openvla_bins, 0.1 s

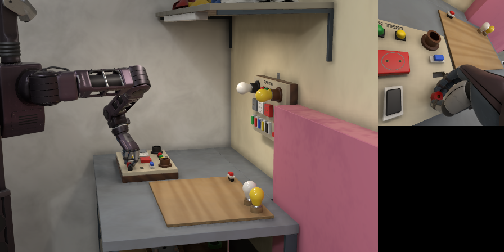R -227 141 2045, -17 94 31, 81 31 -50, 12, tips 13 26 104, 20 50 105, 5 52 104, -9 36 47, -19 35 42. Base. Camera 564, -2 -98 -18

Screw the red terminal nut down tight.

128 128 128 128 124 127 0 126 122 130 129 130 129 129 130 130 128 128 128 128 128 128 128 128 128
